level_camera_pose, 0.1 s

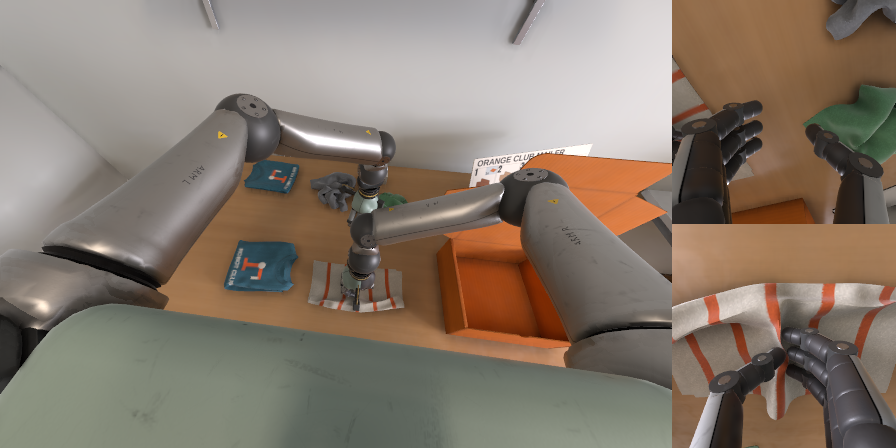R 63 716 215, -1 100 0, -100 -1 6, 0, tips 0 -7 142, 23 7 145, 0 10 146, -23 8 145. L 93 646 429, 0 100 0, 53 0 85, 46, tips 0 33 145, 23 -31 147, 0 -31 147, -23 -31 146. Base. Head 7 57. Camera 1564, 0 84 54, 100 0 0
R516679304499600500400499506000t500500500i500500500m500500500r500500500 L523661357500600500553500585046t500500500i500500500m500500500r500500500 B500500500 E500500

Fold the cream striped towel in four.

R516676304500600500400500507000t500503499m500496499
